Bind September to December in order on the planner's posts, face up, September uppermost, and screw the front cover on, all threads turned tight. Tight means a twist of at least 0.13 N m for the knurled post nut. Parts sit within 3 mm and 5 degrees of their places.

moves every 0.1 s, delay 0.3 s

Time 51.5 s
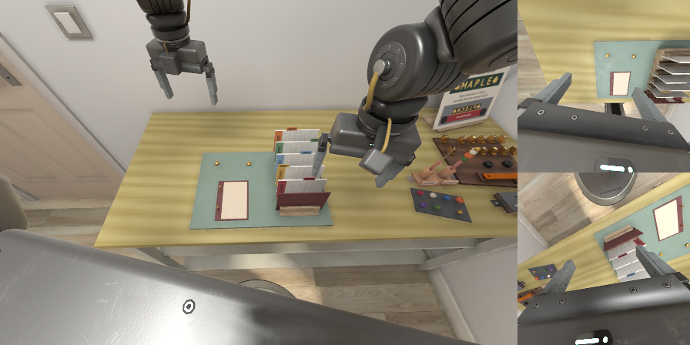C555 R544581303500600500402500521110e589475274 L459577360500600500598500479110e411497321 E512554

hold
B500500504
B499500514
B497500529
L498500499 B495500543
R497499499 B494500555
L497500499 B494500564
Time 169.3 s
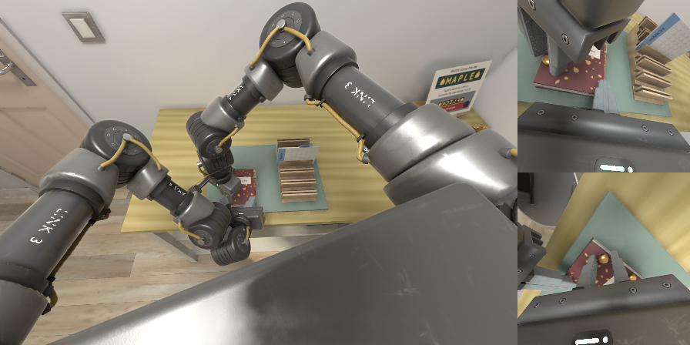C558 R475655323500600500414500550026e518547342 L497654320521552582595471494000e435574304 E480557

R500501501500560500500
R500501501500560500500
R500501500500560500500
R500501500500560500500
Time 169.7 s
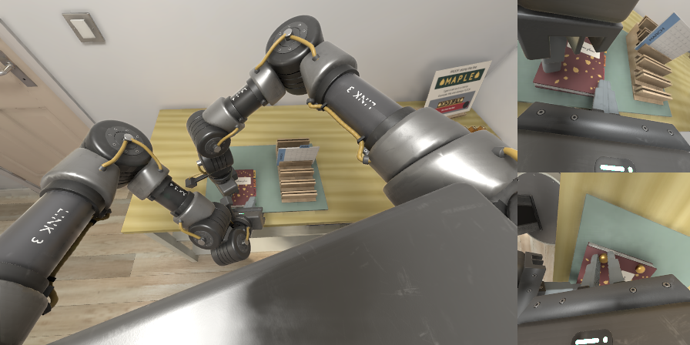C558 R474655323500600500459500591015e522553344 L497654320521552582595471494000e435574304 E480557

R500501500500561500500
R500501500500561500500
R500501500499561500500e503511500
R500501500499561500500e500501500
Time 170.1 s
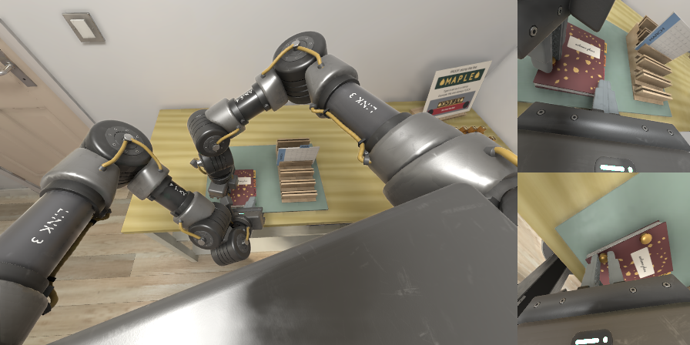C558 R474655323499600500540500592015e524559345 L497654320521552582595471494000e435574304 E480557

R500501500499560500500
R500501500499560500500e499498500
R500501500499561500500e500500500
R500501500499561500500e500500500
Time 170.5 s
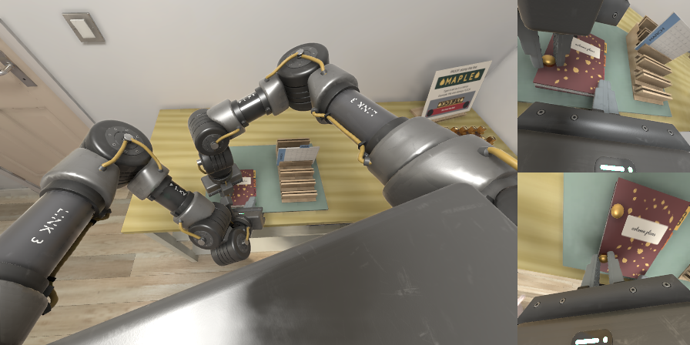C558 R474655324499600500595501531015e525561345 L497654320521552582595471494000e435574304 E480557

R499501500499560500500e500500500
R499501500499560500500
R499500500499561500500e500501500
R499500500499562500500e500500500
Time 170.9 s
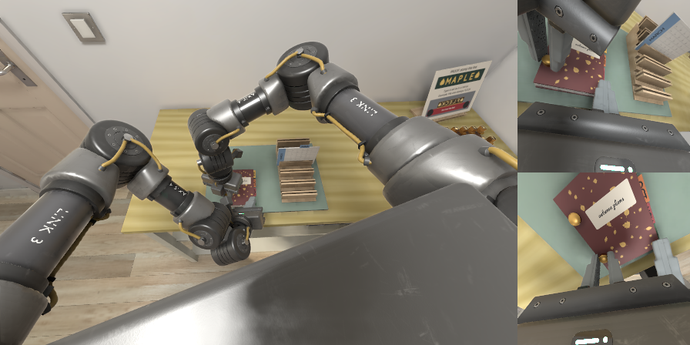C558 R475655324499600500587501451015e525561345 L497654320521552582595471494000e435574304 E480557

R499500500499561500500e500500500
R499500500499559500500e500499500
R499500500499551500500
R499500500499540500500
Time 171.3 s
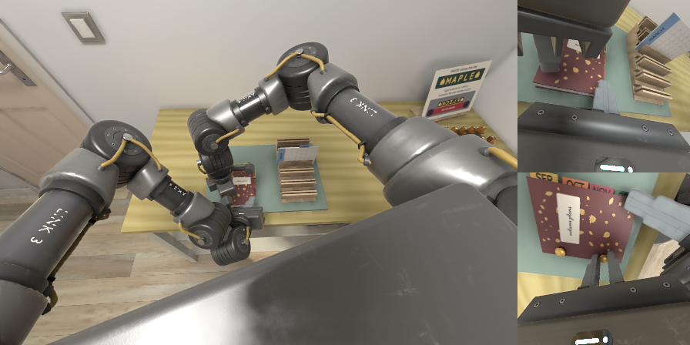C558 R475655323500600500522500402015e525561345 L497654320521552582595471494000e435574304 E480557

R499500500499524500500e501503500
R499500501499510500500
hold
hold
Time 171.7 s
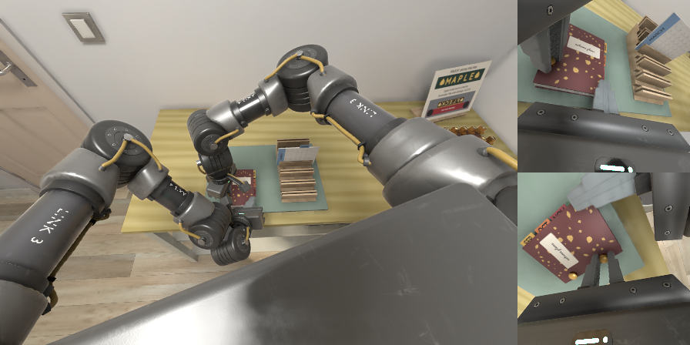C558 R474656323500600500459500409015e525562345 L497654320521552582595471494000e435574304 E480557

R499500501499483501511
R499500500500465501500
R499500500500451500500
R500501501500444500500e496485500
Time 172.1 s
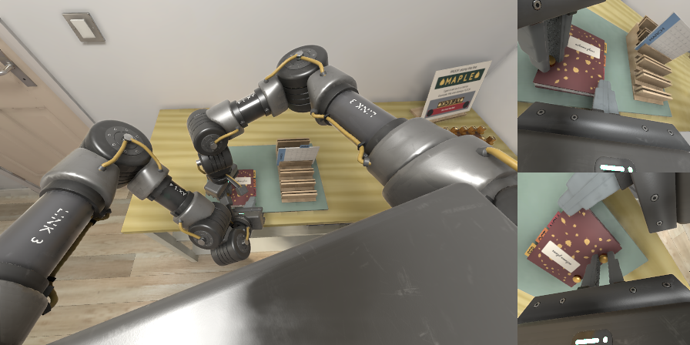C558 R474656324500600500456500410015e525562345 L497654320521552582596471494000e435574304 E480557

R500501501499440500500
R501500501500439500500
R500500500500439500500
R500500500500439500500e492485497
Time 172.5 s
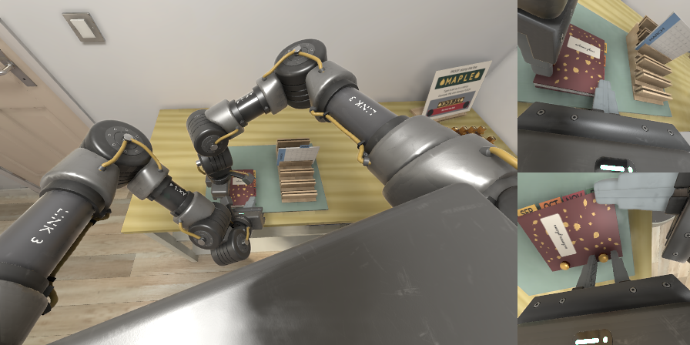C558 R474656324500600500523500403026e523557344 L497654320521552582595471494000e435574304 E480557

R500500500500440500500 Le500499501
R500500501500440500500
R500501500500439500500
R500500501500439501500e493486496
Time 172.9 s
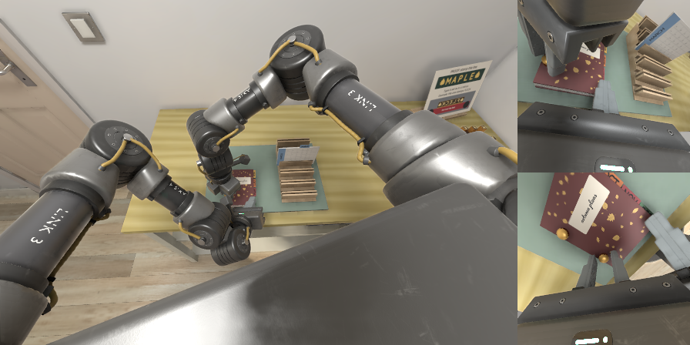C558 R474656323500600500588500452026e520552343 L497655320521553582595471494000e436574304 E480557

R500500501500440500500e497493499
R501500501500440500500
R500500501500440500500e501500501
R500501500500439500500
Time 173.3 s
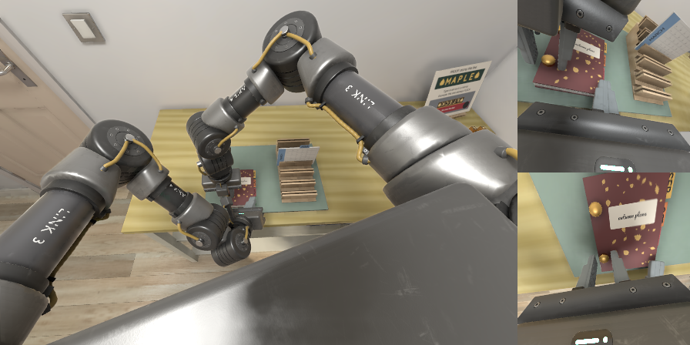C558 R474655324500600500595500533026e518546342 L497654320521552582595471494000e435573304 E480557

R500500500500440500500e501501501
R500500501500439500500
R500500501500439500500e500500500
R500500501500439500500e501499501
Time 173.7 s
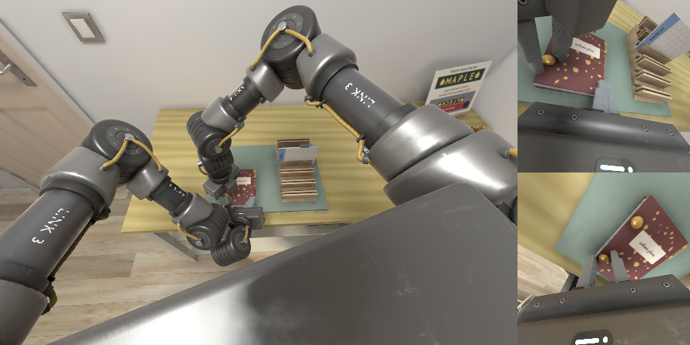C558 R474656323500600500540500592026e517546342 L497654320521552582595471494000e435573304 E480557

R500500500500440501500e502501501
R500501501500441500500e501499501
R500501500500448500500
R500500500500462500481e503504502
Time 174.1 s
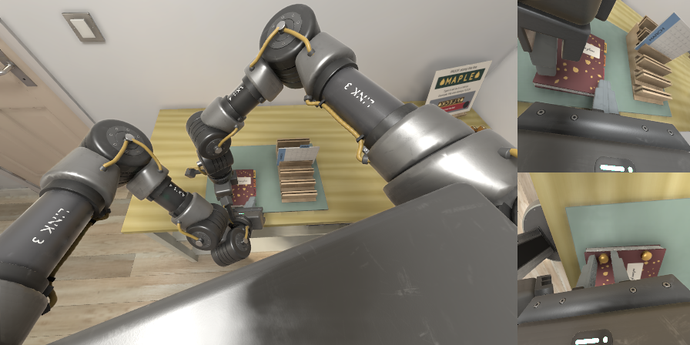C558 R474655324500600500459500591026e518546342 L497654320521552582595471494000e435573304 E480557

R499499500500493500500
R500501501500524500500
R500501501500546500500
R500501501499556500500
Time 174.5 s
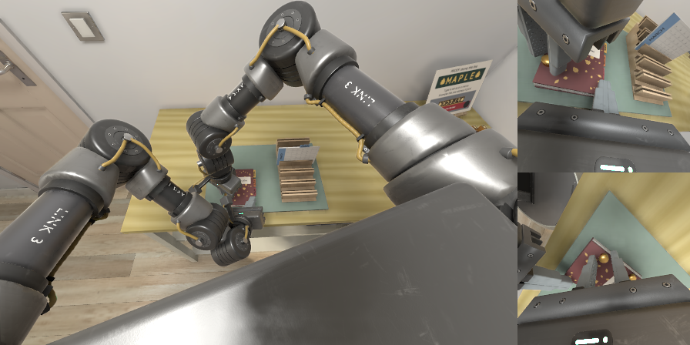C558 R475655323500600500414500550021e519547343 L497654320521552582595471494000e435573304 E480557

R500501501499560500500
R500501501500561500500
R500501500500561500500
R500501500499561500500
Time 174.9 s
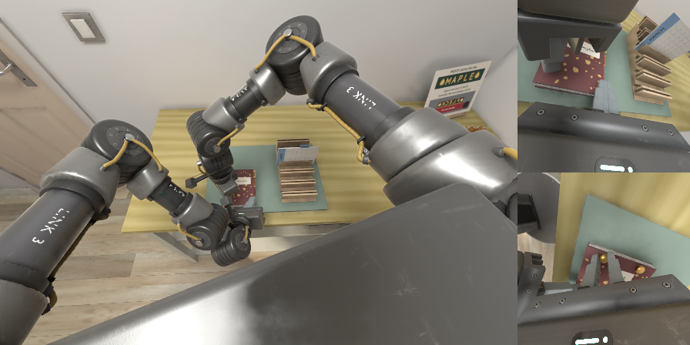C558 R474655324500600500459500591015e522553344 L497654320521552582595471494000e435574304 E480557

R500501500499561500500
R500501500499561500500e505511501
R500501500499561500500
R500501500499561500500e501503500
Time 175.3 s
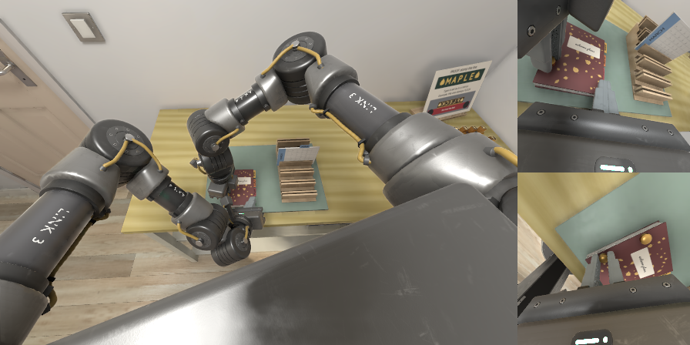C558 R474655324500600500540500592015e524559345 L497654320521552582595471494000e435573304 E480557

R500501500499561500500
R500501500499560500500e499498500
R500501500499561500500e499499500
R500501500499560500500e500501500
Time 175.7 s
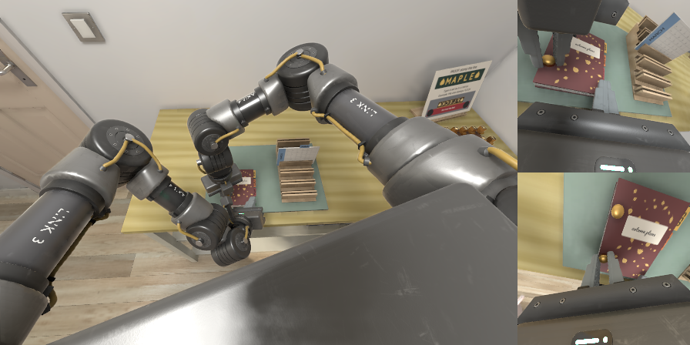C558 R474656324500600500595500532015e525561345 L497654320521553582595471494000e435573304 E480557

R500501500499561500500e500501500
R500501500499561500500
R499501500499561500500e500500500
R499501500499560500500e500500500
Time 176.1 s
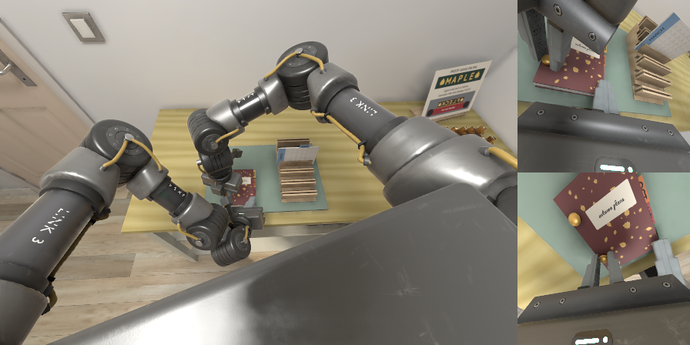C558 R475655324500600500587500451015e525561345 L497654320521552582595471494000e435574304 E480557

R499501500500560500500e499497500
R499501500500559500500e500499500
R499501500499552500500
R499501500499541500500
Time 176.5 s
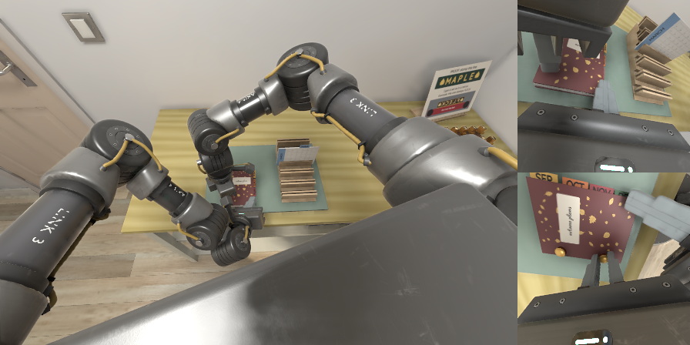C558 R474656324500600500522500402015e525561345 L497654320521552582595471494000e435574304 E480557

R499501500500524500500
hold
hold
hold
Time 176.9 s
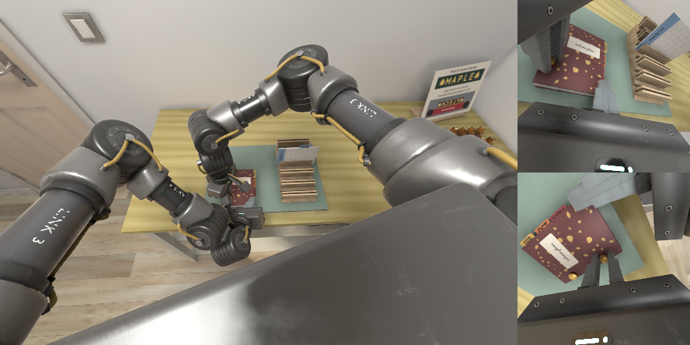C558 R474656323500600500459500409015e525563345 L497654320521552582595471494000e435574304 E480557

R500501501499483500511
R500501501500465500500e496490500
R499501501500451500500
R499501501500444500500
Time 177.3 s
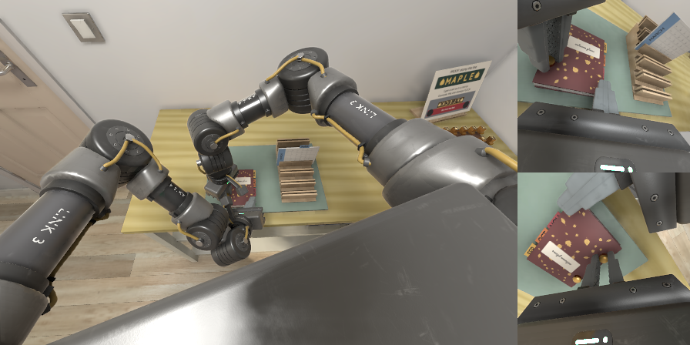C558 R474656323500600500456500410015e526563345 L497654320521552582595471494000e435574304 E480557

R500500500500440500500
R501499500500439500500e495484499
R501500500500439500500
R500500501500439500500
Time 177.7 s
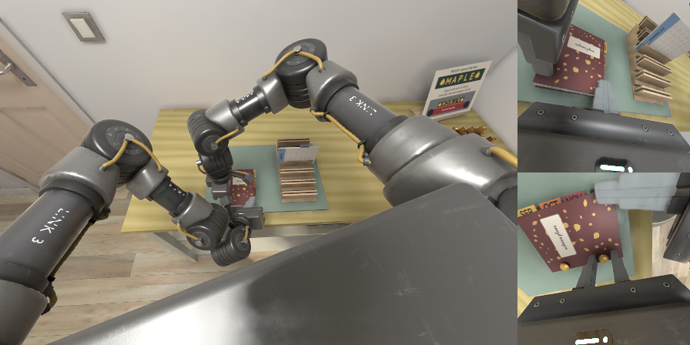C558 R474656324500600500522500403026e524558345 L497654320521552582595471494000e435573304 E480557

R499501501500439500500e491486497
R499500501500440500500
R500500500500439500500
R500500501500439500500e491483496
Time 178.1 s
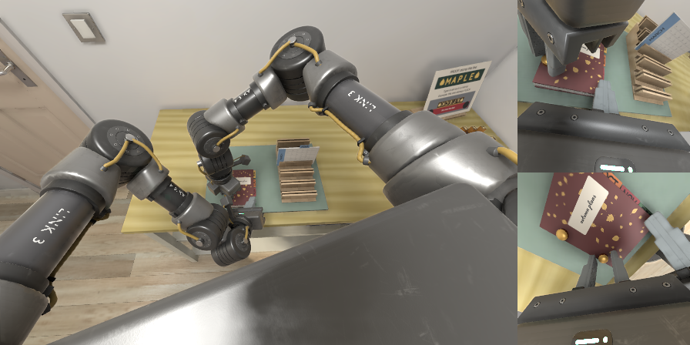C558 R475656323500600500587500452026e521552344 L497655320521552582595471494000e435574304 E480557

R501500500500439500500e495488498
R500500501500439500500e499495500
R501501500500440500500e501500501
R500500501500439500500e500500500
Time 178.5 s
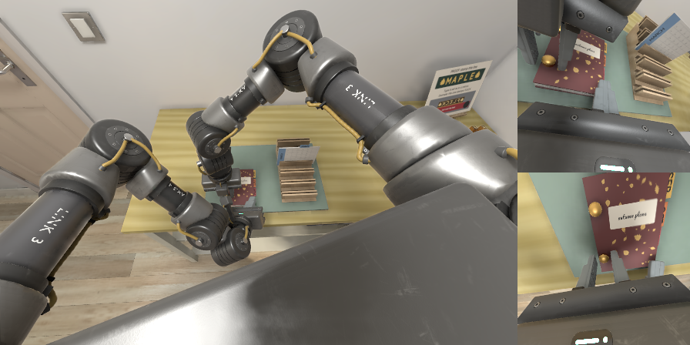C558 R474656324500600500595500532026e518547342 L497655320521553582595471494000e436573304 E480557

R500500501500439500500e501499501
R500501500500439500500e501500501
R500500501500439501500e502500501
R500500501500439500500e500500500
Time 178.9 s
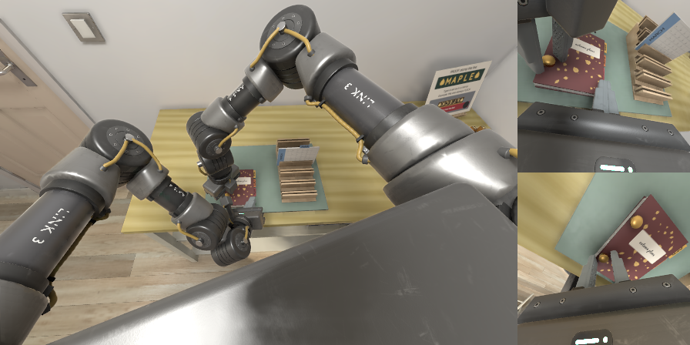C558 R474656323500600500540500592026e518547342 L497654320521552582595471494000e435574304 E480557

R500500501500439500500e500501500
R500501500500441500500e500501500
R500501500500449500500 Le500502501
R500500500500462500481e502504501
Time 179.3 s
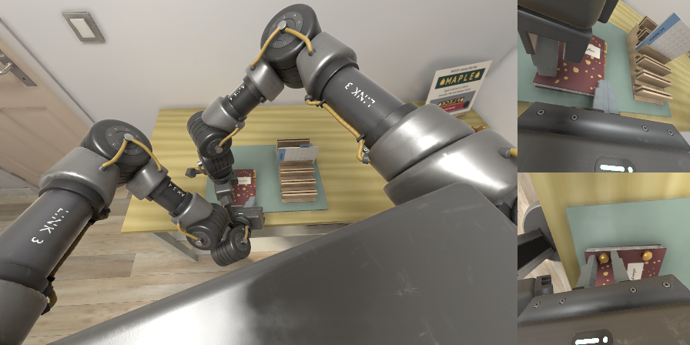C558 R474656324500600500459500591026e518546342 L497654320521552582595471494000e435573304 E480557

R499499501500493500500
R500501501499524500500
R500501501500546500500
R500501501500556500500
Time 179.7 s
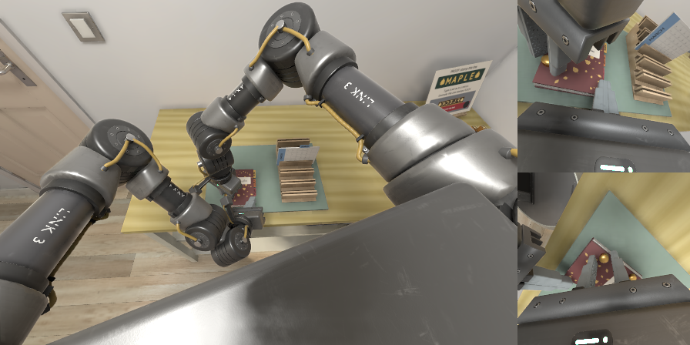C558 R474656323500600500414500551026e519548343 L497655320521552582595471494000e436573304 E480557

R500501501500560500500
R500501501500561500500
R500501500500560500500
R500500500499561500500
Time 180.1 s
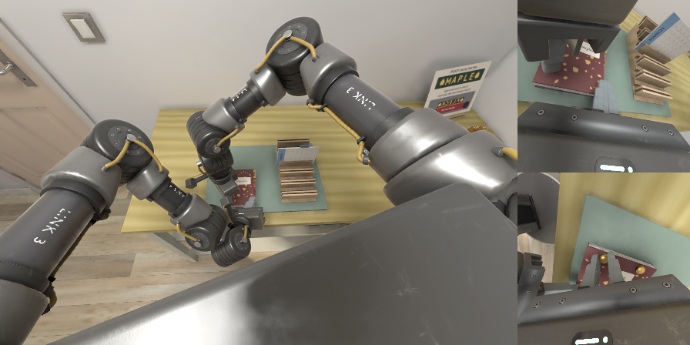C558 R474656324500600500460500591016e522553344 L497654320521552582595471494000e436573304 E480557

R500500500499561500500
R500501500499561500500e505511501
R500500500499560500500
R500500500499561500500e501503500
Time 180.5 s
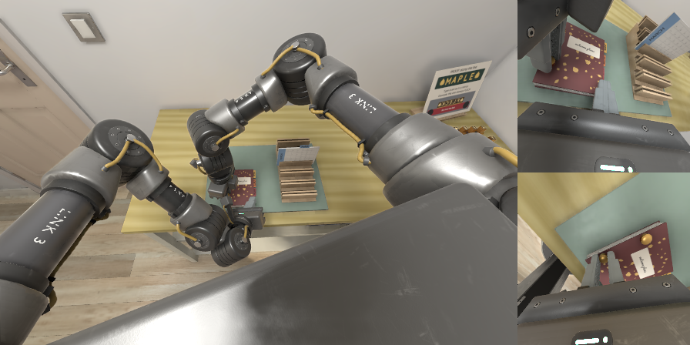C558 R474656324500600500541500591016e524560345 L497654320521553582595471494000e436573304 E480557

R500500500499561500500
R500500500499560500500e499498500
R500500500499561500500e499498500
R500500500499561500500e500501500
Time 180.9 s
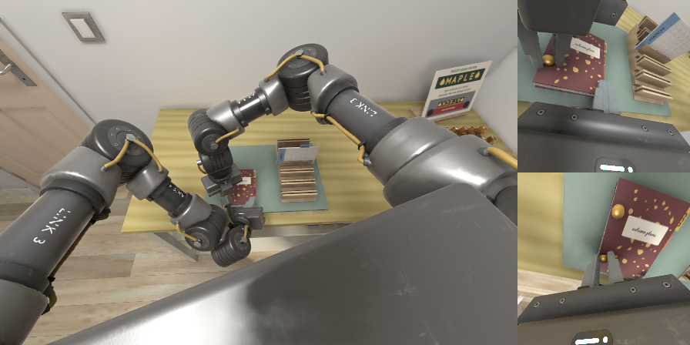C558 R474656324500600500595500532016e525562345 L497654320521553582595471494000e436573304 E480557

R500500500499561500500e499498500
R500500500499561500500
R500500500499561500500e499498500
R500500500499561500500
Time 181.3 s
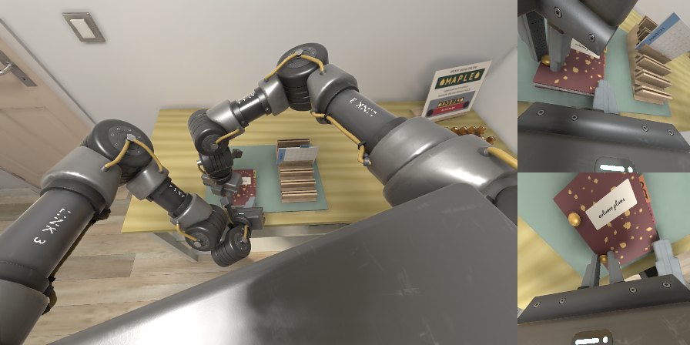C558 R475656324500600500587500451016e525561345 L497654320521552582595471494000e436573304 E480557

R499500500499560500500e499498500
R499500500499559500500e499498500
R499500500499551500500
R499500500499541500500
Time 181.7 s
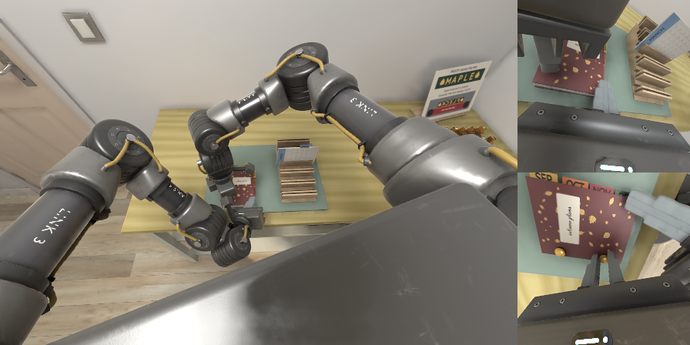C558 R475656324500600500522500402016e525562345 L497654320521552582595471494000e436573304 E480557

R500500500499525500500
hold
hold
hold
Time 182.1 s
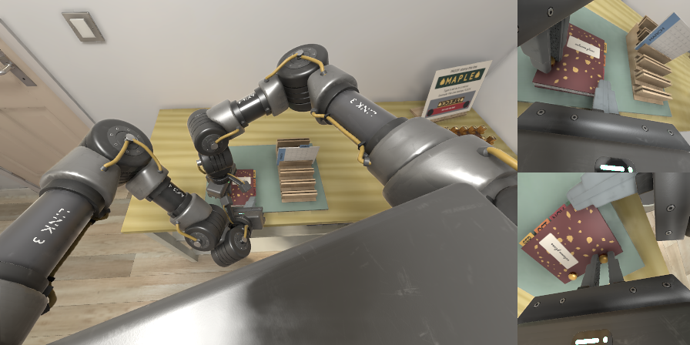C558 R474656323500600500459500409016e526563345 L497654320521553582595471494000e435573304 E480557

R500500501500483500510
R500500501500465500500
R500500500499451500500
R500500500499444500500e496486500
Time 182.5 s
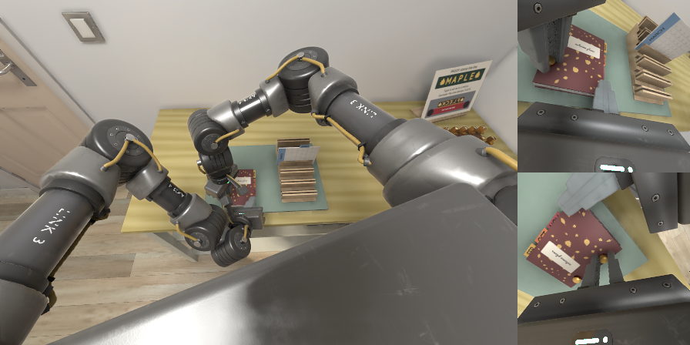C558 R475656323500600500456500410016e526563345 L497654320521552582595471494000e435573304 E480557

R500500501500440500500
R500500501500439500500
R499500500500440500500
R500500500500440500500e494485498
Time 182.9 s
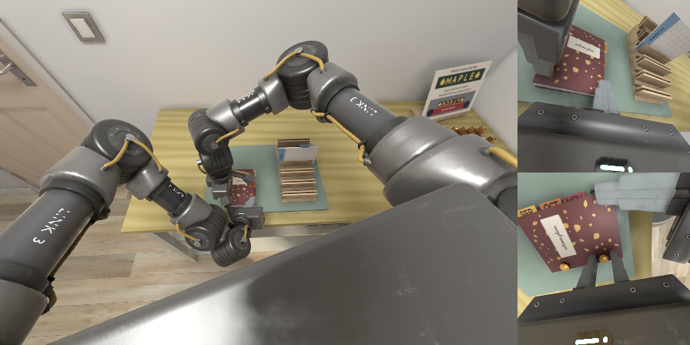C558 R475656323500600500523500403026e524558345 L497654320521553582595471494000e435573304 E480557

R500501501500440501500
R500501501500440501500
R500500500500439500500e491485496
R500500500500439500500
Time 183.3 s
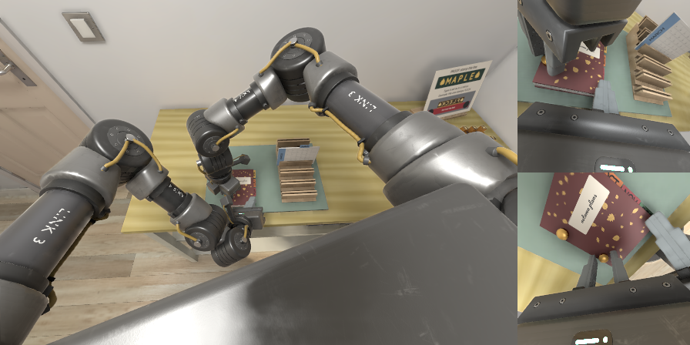C558 R475655323500600500587500451026e521552344 L497654320521552582595471494000e435573304 E480557

R500500500500439500500
R500500500500439500500e496494498
R500500501500440501500
R500500501500439501500e502501501
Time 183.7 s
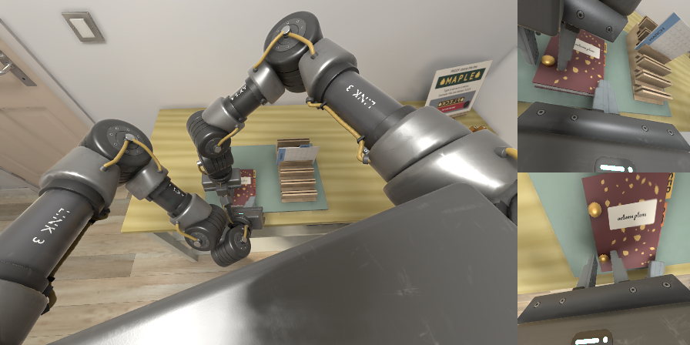C558 R474656323500600500595500532026e518547342 L497654320521552582595471494000e435573304 E480557

R500500501500439500500
R500501501500440500500e500502500
R500500501500439500500e500501500
R500500500500439501500e501503500
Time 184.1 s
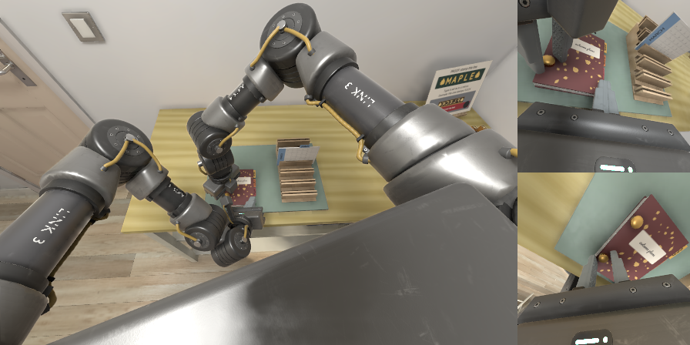C558 R474655323500600500540501592026e518546342 L497654320521552582595471494000e435573304 E480557

R500500501500440501500e499499499
R500501501500441500500e500502500
R500501500500448500500
R500500500500462500482
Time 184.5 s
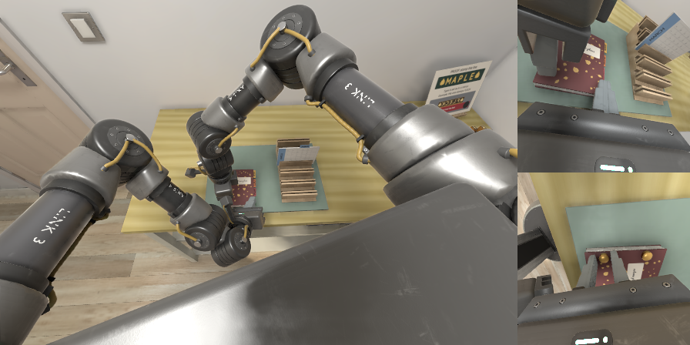C558 R474656323500600500459500591026e518547342 L497655320521553582595471494000e436573304 E480557

R500500501500493500500
R499500500500524500500
R500500500500546500500
R500500500500556500500
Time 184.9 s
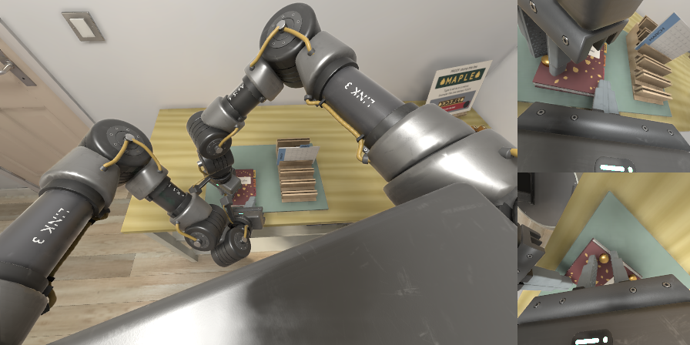C558 R475655323500600500414500550023e517545342 L497654320521552582595471494000e435573304 E480557

R500500500500560500500
R500500500500561500500
R500500500499561500500
R500500501499561500500
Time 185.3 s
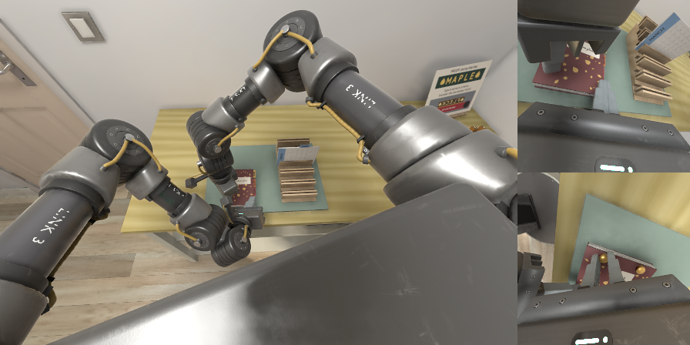C558 R474655323500600500460500591015e520551343 L497654320521553582595471494000e435573304 E480557

R500500501500560500500e507512502
R500500501500560500500
R500500501500561500500
R500500500500561500500
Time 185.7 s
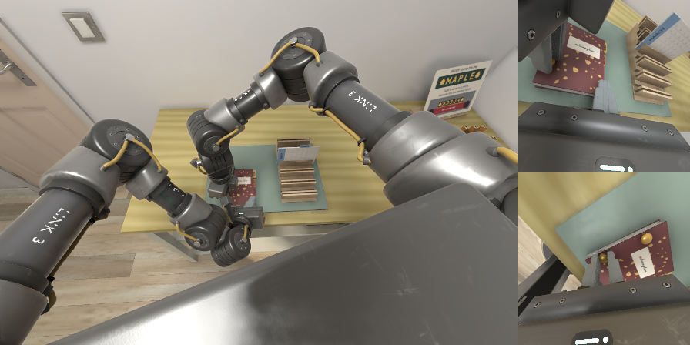C558 R474655323500600500540500591015e523557344 L497654320521553582595471494000e435573304 E480557

R500500500500561500500e502506500
R500500500499561500500e500500500
R500500500499560500500e499498500
R500500500500560500500e499498500
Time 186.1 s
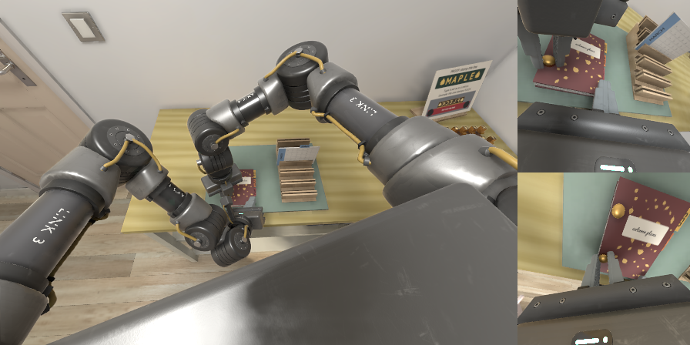C558 R474656323500600500595500531015e525562345 L497654320521553582595471494000e435573304 E480557

R500500500500561500500
R500500500499561500500e499498500
R500500500499560500500
R500500500499560500500e499497500
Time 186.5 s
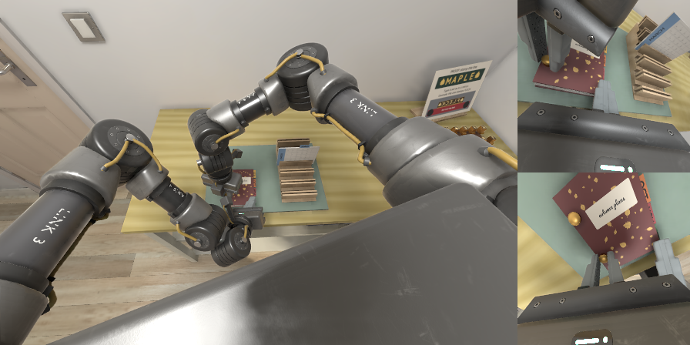C558 R474656324500600500587500451015e525562345 L497654320521552582595471494000e435573304 E480557

R500500500499561500500e499498500
R500500500499559500500
R500500500499551500500e500501500
R500500500499541500500e499497500
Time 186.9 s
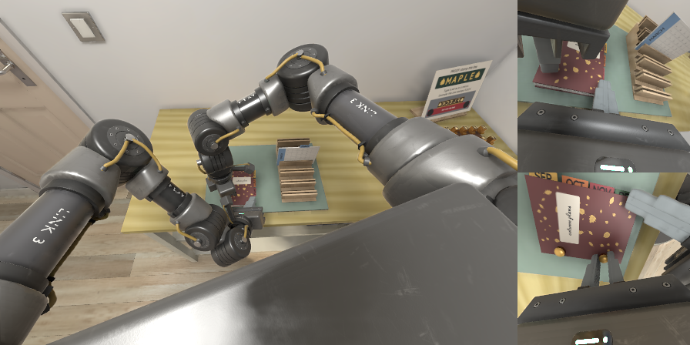C558 R474656323499600500522500403015e525561345 L497654320521553582595471494000e435573304 E480557

R500500500499524500500
R500500500499510500500
hold
hold
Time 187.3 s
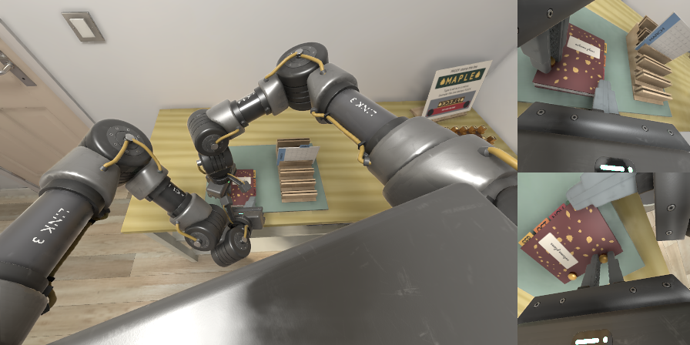C558 R474656324500600500459500409015e525561345 L497654320521552582595471494000e435573304 E480557

R500500500500483500511
R500500500500465500500
R500500500499451500500e494487499
R500500501499444500500
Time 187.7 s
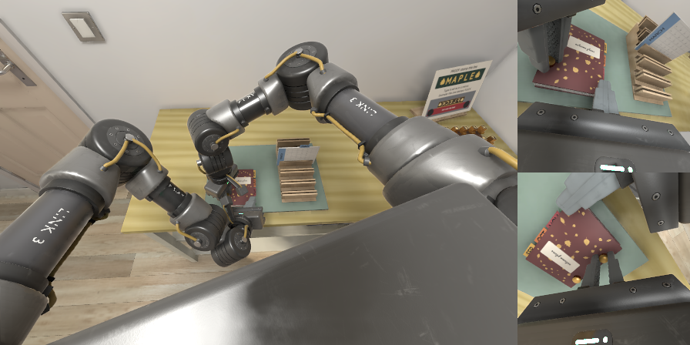C558 R474656324500600500456500410015e525560345 L497654320521552582595471494000e435573304 E480557

R500500501500440500500
R500500500500439500500
R500500501500439500500e492484497
R500500501500439500500
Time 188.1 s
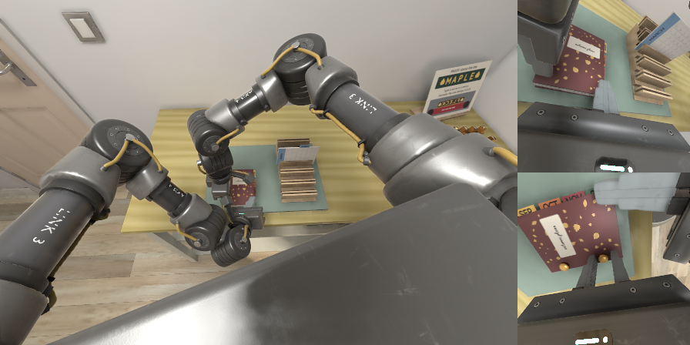C558 R474656324500600500523500403026e523556344 L497654320521552582595471494000e435573304 E480557

R500500501500439501500
R500500501500439501500
R500500500500439500500
R500500500500439500500e494492497
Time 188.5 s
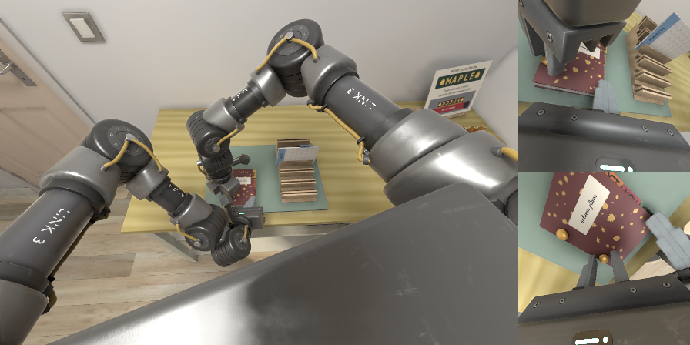C558 R474656323500600500587500452026e520550343 L497654320521552582595471494000e435573304 E480557

R500501500500439500500e497495499
R500501501500440501500e501502500
R500501501500440501500
R500500501500439500500e501501501
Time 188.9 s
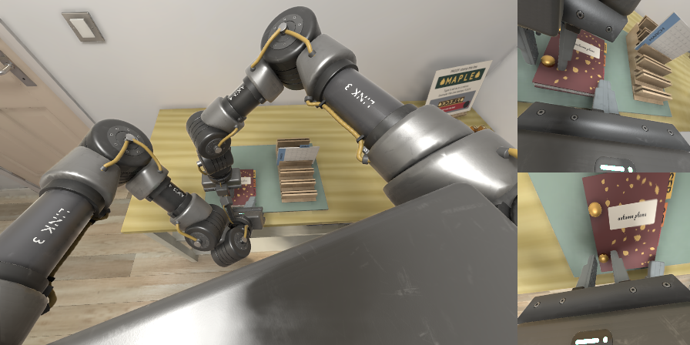C558 R474656323500600499595500533026e518547342 L497654320521552582595471494000e436573304 E480557

R500499501501439500500
R500500500500440500500e501501501
R500500500500439500500
R500501500500439500500e501502501
